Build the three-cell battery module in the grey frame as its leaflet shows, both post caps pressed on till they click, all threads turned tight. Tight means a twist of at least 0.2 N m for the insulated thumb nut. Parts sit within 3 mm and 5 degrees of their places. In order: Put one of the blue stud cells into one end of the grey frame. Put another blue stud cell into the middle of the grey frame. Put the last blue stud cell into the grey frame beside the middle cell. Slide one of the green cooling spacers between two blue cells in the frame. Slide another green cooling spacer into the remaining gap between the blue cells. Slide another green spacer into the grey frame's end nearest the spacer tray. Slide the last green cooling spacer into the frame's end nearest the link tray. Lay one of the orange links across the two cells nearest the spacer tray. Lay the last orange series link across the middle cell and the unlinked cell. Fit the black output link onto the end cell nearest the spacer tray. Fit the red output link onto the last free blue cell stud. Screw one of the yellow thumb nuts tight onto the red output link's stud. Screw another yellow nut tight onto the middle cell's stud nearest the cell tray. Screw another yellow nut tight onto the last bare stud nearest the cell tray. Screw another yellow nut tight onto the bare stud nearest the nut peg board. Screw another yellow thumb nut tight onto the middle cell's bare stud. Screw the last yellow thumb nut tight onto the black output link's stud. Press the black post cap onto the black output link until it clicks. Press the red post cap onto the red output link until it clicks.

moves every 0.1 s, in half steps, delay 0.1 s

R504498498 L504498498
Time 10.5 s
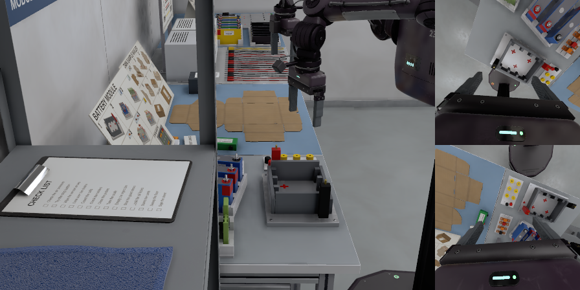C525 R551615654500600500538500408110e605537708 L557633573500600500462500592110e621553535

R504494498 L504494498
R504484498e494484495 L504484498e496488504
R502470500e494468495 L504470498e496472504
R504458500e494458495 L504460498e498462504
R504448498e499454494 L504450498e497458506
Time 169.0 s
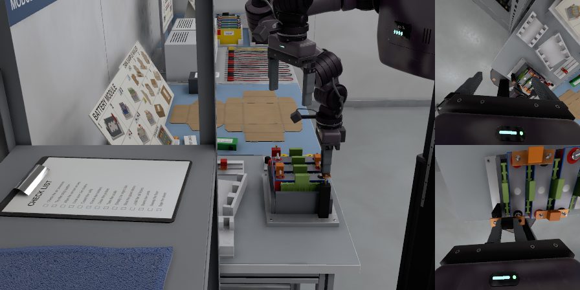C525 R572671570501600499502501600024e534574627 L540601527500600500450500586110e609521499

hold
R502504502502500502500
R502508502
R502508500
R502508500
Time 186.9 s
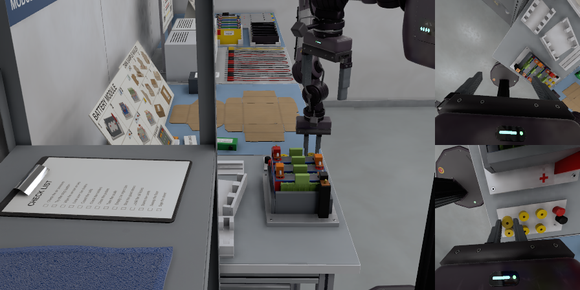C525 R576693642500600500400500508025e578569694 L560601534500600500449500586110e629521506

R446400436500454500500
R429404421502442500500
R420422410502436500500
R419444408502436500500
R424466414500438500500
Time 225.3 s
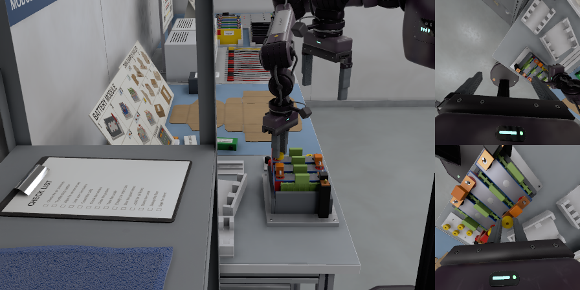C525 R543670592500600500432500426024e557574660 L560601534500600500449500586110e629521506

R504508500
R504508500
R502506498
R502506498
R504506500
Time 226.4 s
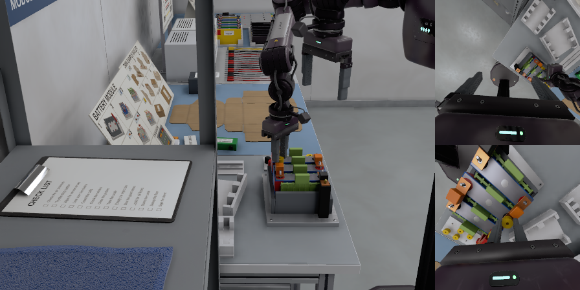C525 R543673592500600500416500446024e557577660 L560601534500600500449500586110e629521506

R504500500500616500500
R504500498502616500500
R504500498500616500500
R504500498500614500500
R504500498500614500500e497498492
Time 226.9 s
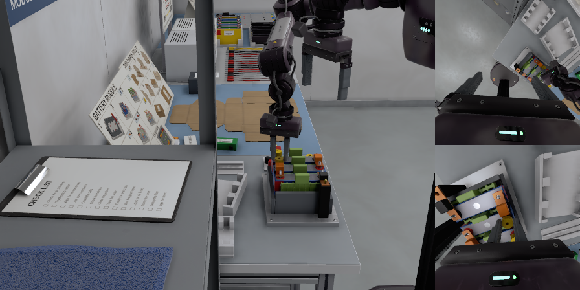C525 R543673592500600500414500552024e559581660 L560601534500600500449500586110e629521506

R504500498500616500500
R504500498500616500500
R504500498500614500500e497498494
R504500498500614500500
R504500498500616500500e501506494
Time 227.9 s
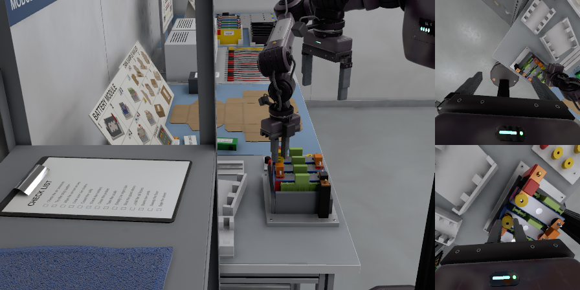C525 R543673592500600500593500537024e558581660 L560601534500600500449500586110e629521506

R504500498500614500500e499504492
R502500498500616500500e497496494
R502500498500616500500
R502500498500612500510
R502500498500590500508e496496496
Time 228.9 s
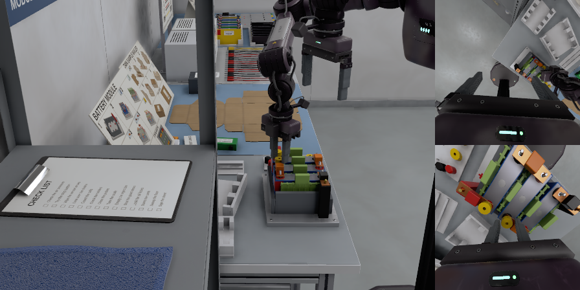C525 R543673592500600500579500439032e558579660 L560601534500600500449500586110e629521506

R502496500500384500500
R504498500500384500500
R502498498498386500500e493480491
R502498498500386500500
R502498500500384502500
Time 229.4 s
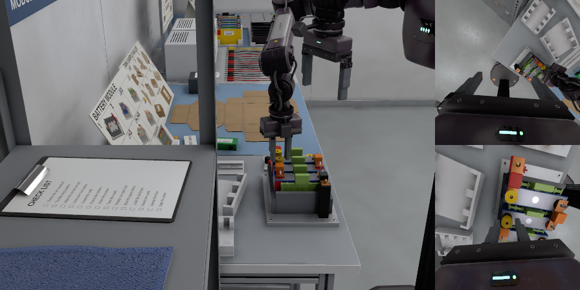C525 R543673592501600500594499534032e557575659 L560601534500600500449500586110e629521506

R504500500500384500500
R502498500500384500500
R502498500500386500500
R504498500500386500500
R504498500498384500500
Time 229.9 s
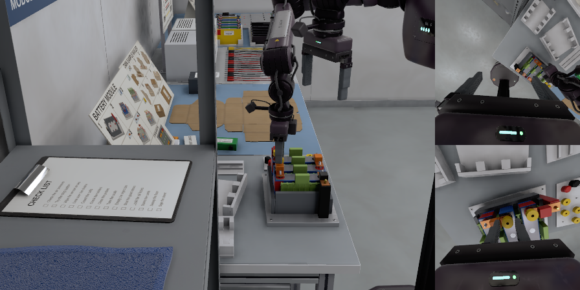C525 R543673592500600501511499599032e555571657 L560601534500600500449500586110e629521506

R502496498498384500500
R502498500500386500500
R504498498500386502500e494482483
R504498498500384500500
R502498500500384500500
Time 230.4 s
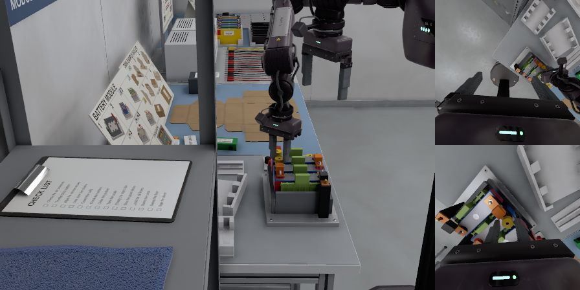C525 R543673592500600500416500554032e554567655 L560601534500600500449500586110e629521506

R502498500500386500500
R502498500500386500500e495476485
R502498500500388500483
R504498500500410500500
R504498500500436500500
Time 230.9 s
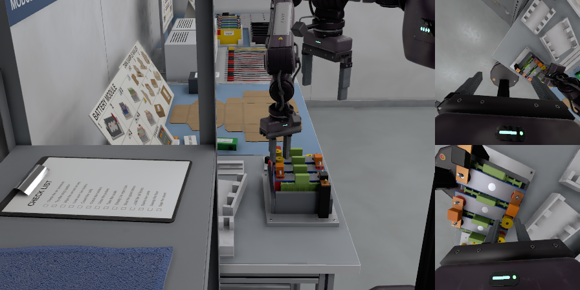C525 R543673592500600500414500449032e553561652 L560601534500600500449500586110e629521506

R502498498500466500500
R504498498500490500500
hold
hold
hold
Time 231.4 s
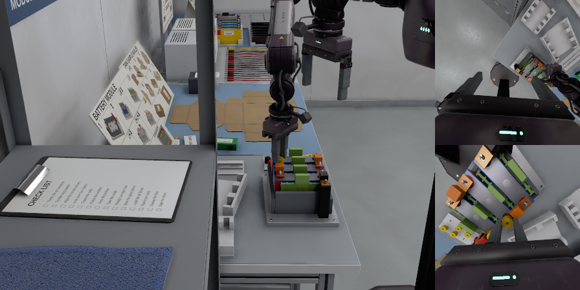C525 R543673592500600500433500426024e553560652 L560601534500600500449500586110e629521506

hold
R504500500500550500500
R504500498500598500500
R504500498500614500500
R504500498500616500500e502516504
R504500498500616500500
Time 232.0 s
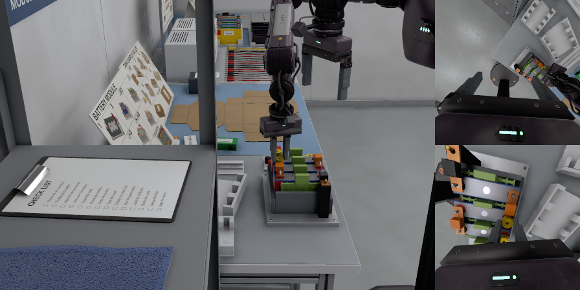C525 R543673592500600500401500487024e554563654 L560601534500600500449500586110e629521506

R504500498500616500500
R504500498500618500500
R502500498498618500500
R502500498500616500500
R502500498500616500500e502516498
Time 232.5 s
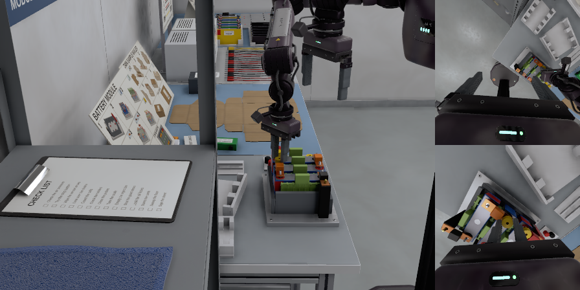C525 R543673592500600500444500583024e555569656 L560601534500600500449500586110e629521506

R502500498500616502500
R502500498500616502500
R502500498500616500500
R502500498500616500500
R504500500500616500500e502512498
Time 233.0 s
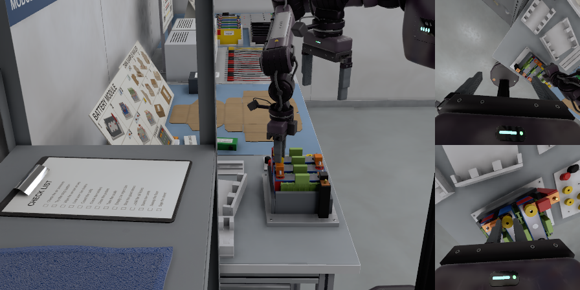C525 R543673592500600500559500581024e556575658 L560601534500600500449500586110e629521506

R504500500500616500500
R504500498500616500500
R504500498500614500500
R504500498500614500500
R504500498500616500500
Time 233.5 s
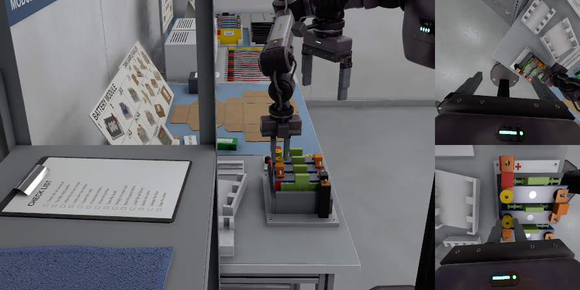C525 R543673592500600500600500494024e557578659 L560601534500600500449500586110e629521506

R504500498500616500500e502510498
R504500498500610500510
R504500498500590500508
R504498498500556500500
R504498498500486500500
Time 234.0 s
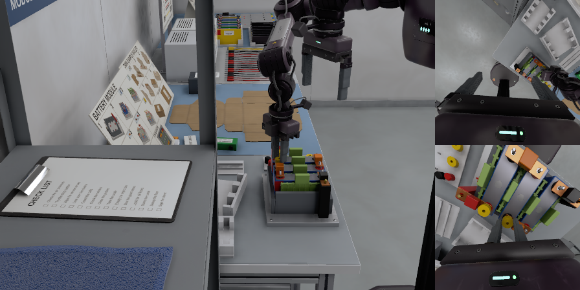C525 R543673592500600500551500414024e559581660 L560601534500600500449500586110e629521506

R504496498500418500500
R502496500500390500500
R502498500500384500500e493482493
R502498500500384500500
R502498500500384500500
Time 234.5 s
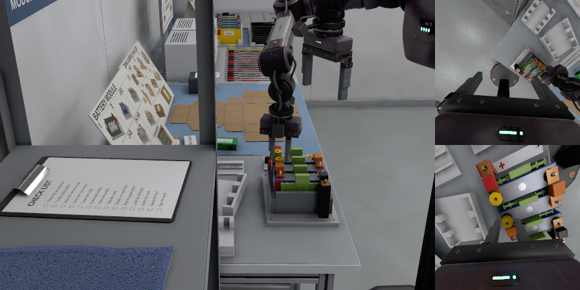C525 R543673592500600500600500490032e558578659 L560601534500600500449500586110e629521506

R504498500500386500500
R504498498500386500500e493484491
R502498498500384500500
R502498500500384500500
R504498500500386500500
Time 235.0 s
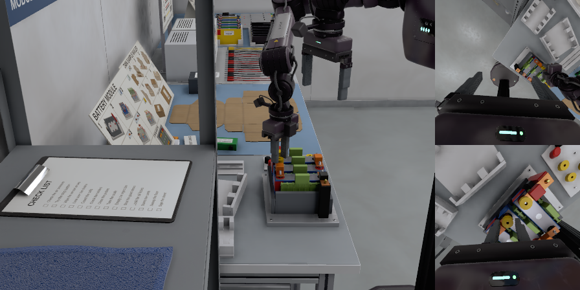C525 R543673592501600500553499585032e556574658 L560601534500600500449500586110e629521506

R504498500500386500500e493480489
R502498500500386500500
R502498500498384500500
R502498500498384500500
R502496498500386502500
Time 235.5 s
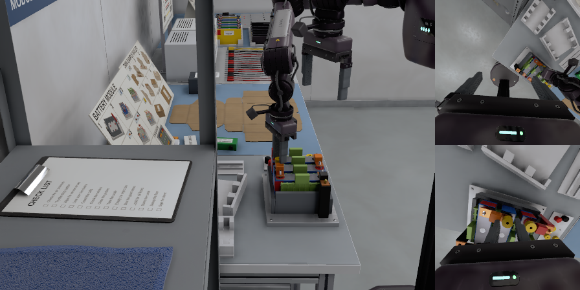C525 R543673592500600500447500585032e555569657 L560601534500600500449500586110e629521506

R504498498500386502500e493478485
R504498500500384500500
R502498500500384500500
R502498500500386500500
R502498500500386500500
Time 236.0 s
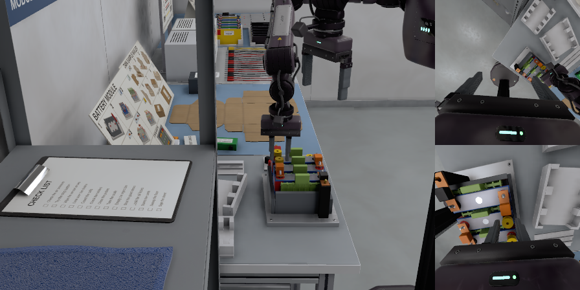C525 R543673592500600500400500502032e554565655 L560601534500600500449500586110e629521506

R502498500500388500483e494476479
R504498498500408500500
R504498498500436500500
R504498500500466500500
hold
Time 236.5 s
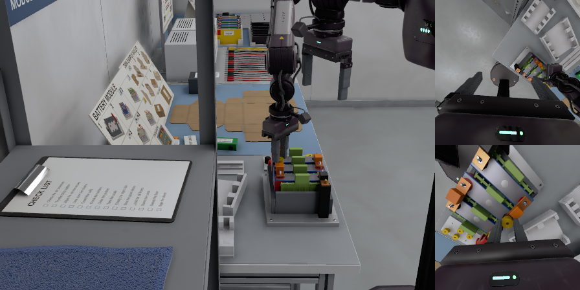C525 R543673592500600500432500426025e553560652 L560601534500600500449500586110e629521506

hold
hold
hold
R502498500500550500500
R502498500500598500500
R504498500500614500500
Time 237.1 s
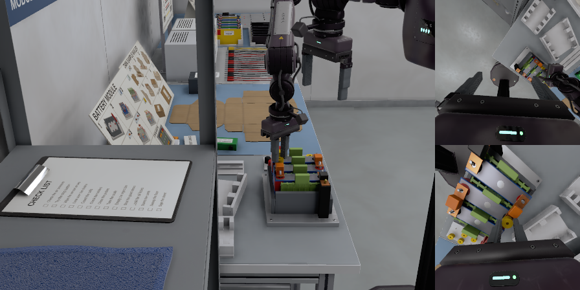C525 R543673592500600500411500455025e553562653 L560601534500600500449500586110e629521506

R504498500500616500500
R504498500500614500500
R504498500502614500500e502518500
R504498500502616500500
R504500498500616500500
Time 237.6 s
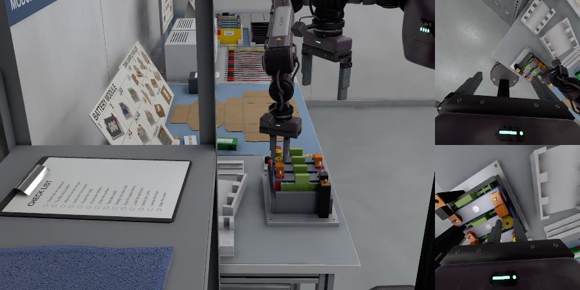C525 R543673592500600500414500551025e554567656 L560601534500600500449500586110e629521506

R504498498500616500500
R504498498500614500500e502514500
R504498498500614500500
R504498496500616500500
R504500496500614500500
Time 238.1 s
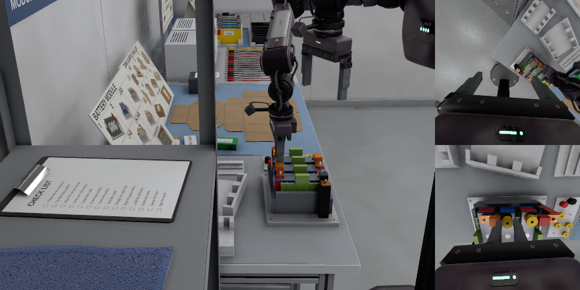C525 R543673593500600500519500598025e556573658 L560601534500600500449500586110e629521506

R504500496500614500500
R504500498500616500500e502512498
R504500498500616500500
R504500496500616500500
R504498496500614500500
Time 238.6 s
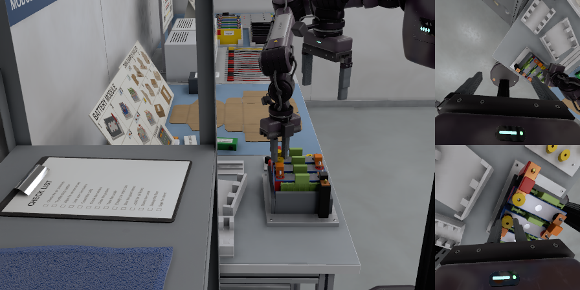C525 R543673593500600500593500537025e557576659 L560601534500600500449500586110e629521506

R504500496500614500500
R504500498500616500500e502512498
R504500498500616500500
R504500498500610500510
R504498498500590500507
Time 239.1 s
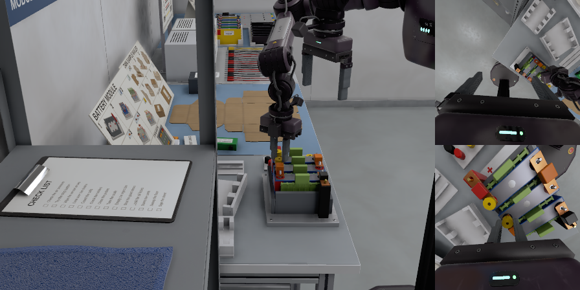C525 R543673592500600500567500426025e559581660 L560601534500600500449500586110e629521506

R502498498500556500500
R502498498500486500500
R504496498500418500500e494486495
R504496500498390500500
R502498500500384500500
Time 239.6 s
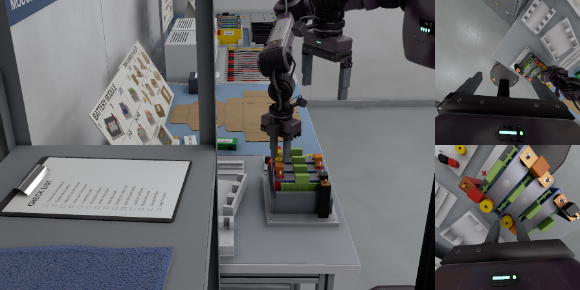C525 R543673592500600500579500439032e558581660 L560601534500600500449500586110e629521506

R502498500500384502500
R502498498500384502500e493482493
R504498500500386500500
R504498498500386500500
R502498500500384500500
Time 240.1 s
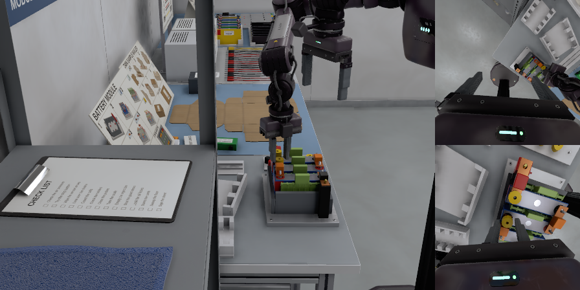C525 R543673592500600500590500544032e557576659 L560601534500600500449500586110e629521506

R502498500500384500500
R502498500500386500500e491480485
R504498500500386500500
R502496500500384500500
R502498498500384500500
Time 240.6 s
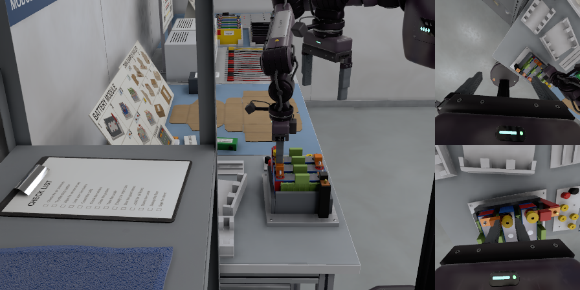C525 R543673592500600500489500599032e555571657 L560601534500600500449500586110e629521506

R502498498500386500500
R504498500498386500500e495480491
R504498500498384500500
R502498500500384502500
R504498500500386500500
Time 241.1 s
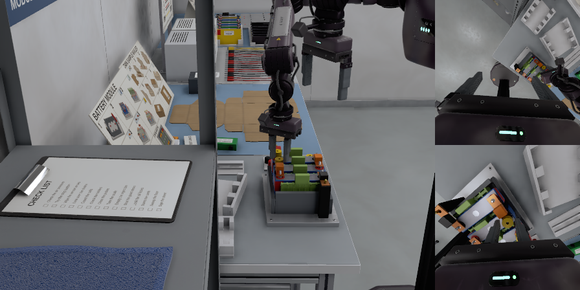C525 R543673592500600500406500534032e554566655 L560601534500600500449500586110e629521506

R504498498500386500500
R502498498500384500500e494480479
R502498500500388500483
R502498500500410500500
R504498500500436500500
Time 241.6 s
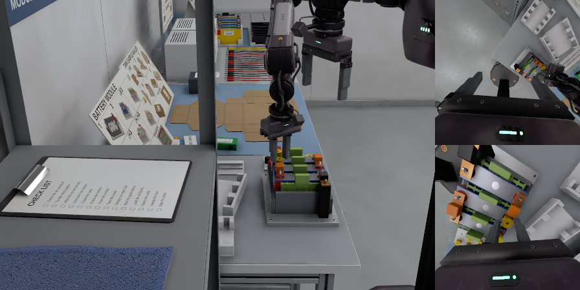C525 R543673592500600500423500437030e553561653 L560601534500600500449500586110e629521506

R502498500500466500500
hold
hold
hold
hold
R502498500500550500500
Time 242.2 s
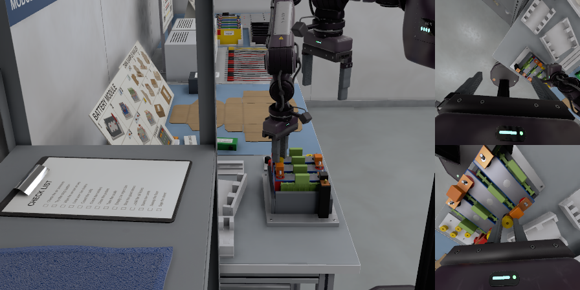C525 R543673592500600500433500426024e553561652 L560601534500600500449500586110e629521506

R502498500500600500500e502518504
R502498500500614500500
R504498500500614500500
R504498500500616500500
R504498500500616500500e502516502
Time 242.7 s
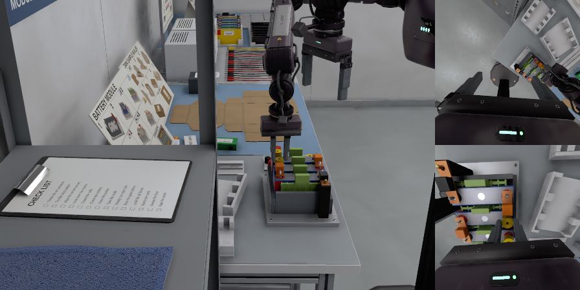C525 R543673592500600500400500509024e554565655 L560601534500600500449500586110e629521506

R504498500500614500500
R504498498502614500500
R504498498500616500500
R504498498500616500500
R504498498500614500500e502516498
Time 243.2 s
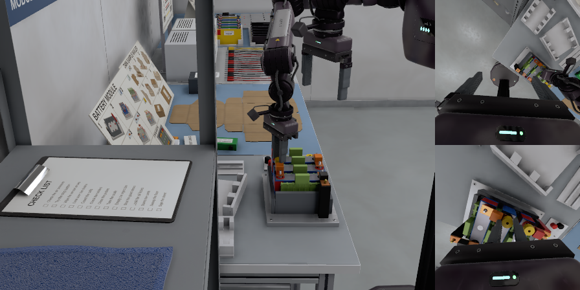C525 R543673592500600500465500594024e555570657 L560601534500600500449500586110e629521506

R504498498500614500500
R504498498500616500500
R504498498500616500500
R504498498500616500500e502514498
R504498498500614500500
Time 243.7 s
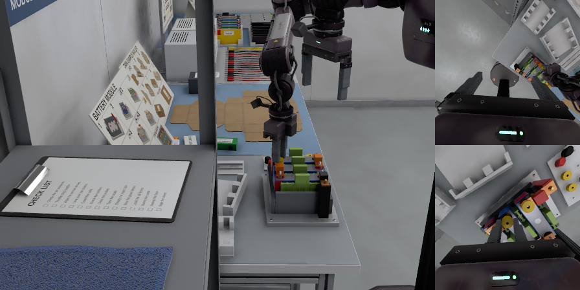C525 R543673592500600500576500565024e557575659 L560601534500600500449500586110e629521506

R504498498500616500500
R504498498500616500500
R504498498500614500500e502512496
R504498498500614500500
R504498498500616500500
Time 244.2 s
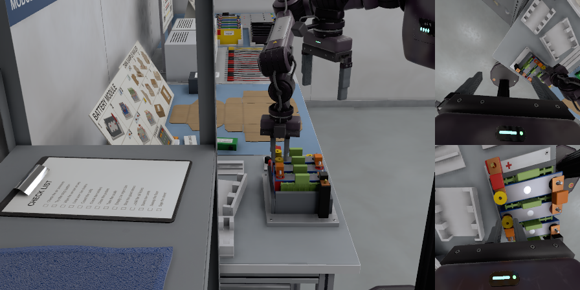C525 R543673592500600500592500462024e558579660 L560601534500600500449500586110e629521506

R504498498500612500510
R504498498500590500508
R504498498500556500500
R504498498500486500500e496494496
R502496500500418500500
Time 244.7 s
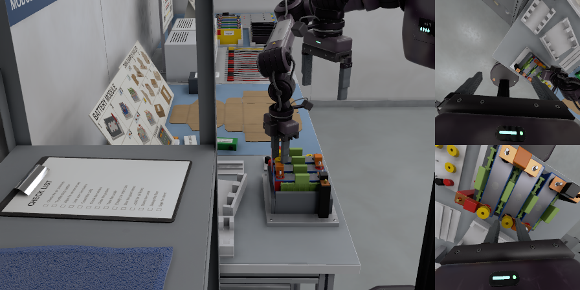C525 R544673592500600500551500414032e559582660 L560601534500600500449500586110e629521506

R502496500500390500500
R502498500500384500500
R502498500500384500500e493482493
R502498500498386500500
R504498500500386500500
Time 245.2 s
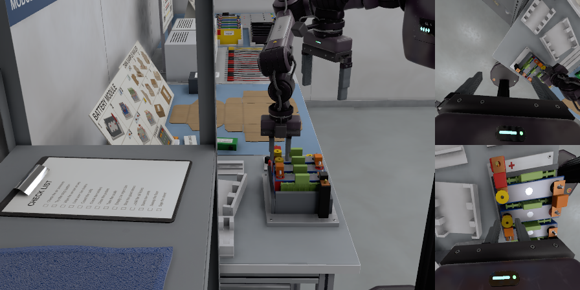C525 R543673592500600500599500512032e557577660 L560601534500600500449500586110e629521506

R504498500500384500500
R502496496500384500500e493482491
R502498500500384502500
R504498500500384502500
R504498500500386500500
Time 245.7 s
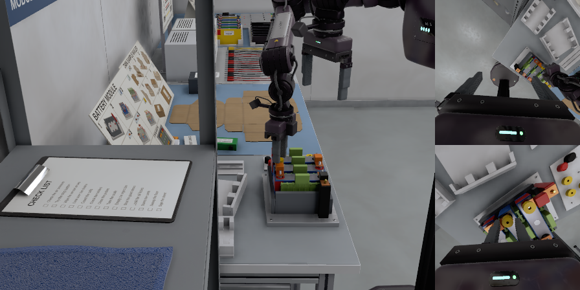C525 R543673592500600500533500595032e556573658 L560601534500600500449500586110e629521506

R502498500500386500500e493484487
R502498500500386500500
R502498498500384500500
R502498498500384500500e493478487
R504498500500384500500
